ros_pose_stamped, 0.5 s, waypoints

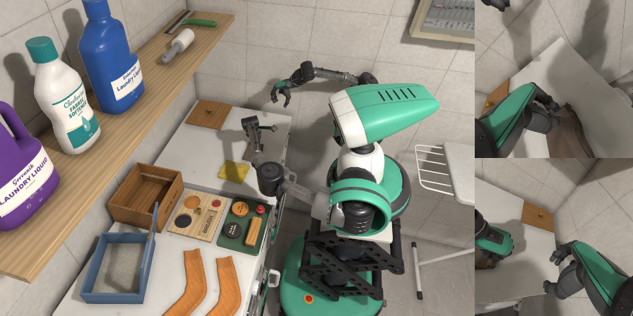R 399 -379 196, 0 0 -100, 89 -46 0, 41, tips 15 19 124, 24 75 125, 6 75 126, -10 40 66, -21 39 60. L 478 -261 16, -1 5 -100, -6 100 5, 2, tips 14 -33 125, 23 -50 125, 7 -50 125, -10 -41 61, -21 -40 55. Base. Camera 243 861 1043, 20 -69 -70, -96 -28 0
right_pose: {position: {x: 0.3986, y: -0.3786, z: 0.1956}, orientation: {x: 0.855, y: 0.518, z: 0.000, w: 0.001}}
right_gripper: {position: 0.0412}
right_thumb: {thumb_x: 0.0152, thumb_y: 0.0190, thumb_z: 0.1241}
right_index: {index_x: 0.0236, index_y: 0.0754, index_z: 0.1253}
right_middle: {middle_x: 0.0060, middle_y: 0.0750, middle_z: 0.1257}
right_ring: {ring_x: -0.0098, ring_y: 0.0404, ring_z: 0.0660}
right_little: {little_x: -0.0213, little_y: 0.0394, little_z: 0.0596}
left_pose: {position: {x: 0.4784, y: -0.2614, z: 0.0162}, orientation: {x: 0.029, y: -0.999, z: -0.027, w: 0.002}}
left_gripper: {position: 0.0018}
left_thumb: {thumb_x: 0.0140, thumb_y: -0.0332, thumb_z: 0.1249}
left_index: {index_x: 0.0233, index_y: -0.0496, index_z: 0.1255}
left_middle: {middle_x: 0.0070, middle_y: -0.0504, middle_z: 0.1252}
left_ring: {ring_x: -0.0099, ring_y: -0.0406, ring_z: 0.0615}
left_little: {little_x: -0.0209, little_y: -0.0401, little_z: 0.0554}
base: {forward: 0.0000, left: 0.0000, turn_left: 0.000}

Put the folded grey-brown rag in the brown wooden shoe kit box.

right_pose: {position: {x: 0.3990, y: -0.3786, z: 0.1949}, orientation: {x: 0.855, y: 0.518, z: 0.003, w: 0.002}}
right_gripper: {position: 0.0415}
right_thumb: {thumb_x: 0.0154, thumb_y: 0.0189, thumb_z: 0.1241}
right_index: {index_x: 0.0236, index_y: 0.0759, index_z: 0.1255}
right_middle: {middle_x: 0.0061, middle_y: 0.0759, middle_z: 0.1253}
right_ring: {ring_x: -0.0097, ring_y: 0.0405, ring_z: 0.0659}
right_little: {little_x: -0.0206, little_y: 0.0393, little_z: 0.0595}
left_pose: {position: {x: 0.4840, y: -0.2422, z: 0.0727}, orientation: {x: 0.028, y: -0.999, z: -0.027, w: 0.003}}
left_gripper: {position: 0.0000}
left_thumb: {thumb_x: 0.0159, thumb_y: -0.0511, thumb_z: 0.1192}
left_index: {index_x: 0.0213, index_y: -0.0419, index_z: 0.1226}
left_middle: {middle_x: 0.0060, middle_y: -0.0447, middle_z: 0.1224}
left_ring: {ring_x: -0.0099, ring_y: -0.0416, ring_z: 0.0569}
left_little: {little_x: -0.0209, little_y: -0.0403, little_z: 0.0522}
base: {forward: 0.0000, left: -0.0001, turn_left: 0.000}
